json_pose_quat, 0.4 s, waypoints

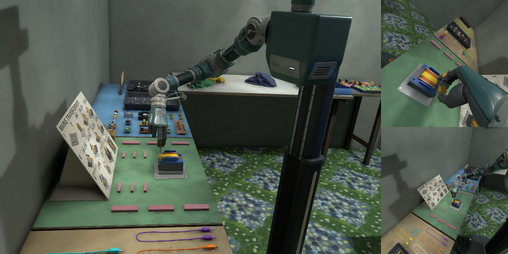R 394 -302 113, 4 0 -100, 35 94 1, 18, tips 15 31 125, 23 64 125, 6 64 125, -10 43 56, -22 42 51. Base. Camera 897 803 644, -47 -81 -35, -88 48 7
{"arm": {"position": [0.394, -0.302, 0.113], "rotation": [0.018, 0.177, 0.984, 0.001], "gripper": 0.018, "thumb": [0.015, 0.031, 0.125], "index": [0.023, 0.064, 0.125], "middle": [0.006, 0.064, 0.125], "ring": [-0.010, 0.043, 0.056], "little": [-0.022, 0.042, 0.051]}, "base": [0.000, 0.000, 0.000]}

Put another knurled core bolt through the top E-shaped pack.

{"arm": {"position": [0.392, -0.302, 0.103], "gripper": 0.003, "thumb": [0.015, 0.042, 0.122], "index": [0.023, 0.060, 0.124], "middle": [0.006, 0.058, 0.124], "ring": [-0.011, 0.043, 0.056], "little": [-0.021, 0.041, 0.051]}}
